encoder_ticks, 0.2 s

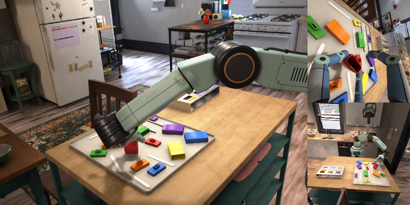R joints -44 67 52 115 -80 2, 604 308 108, 54 -67 -51, -51 -75 43, 56, tips 0 -36 146, 29 17 146, -32 20 147. Torso joints 306. Base. Camera -38 828 574, 64 -65 -40, -73 -68 -6
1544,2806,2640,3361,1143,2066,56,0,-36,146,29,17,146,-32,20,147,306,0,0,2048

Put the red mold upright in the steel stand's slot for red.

1528,2821,2626,3292,1082,2080,42,0,-34,146,29,17,145,-29,17,146,306,0,0,2048
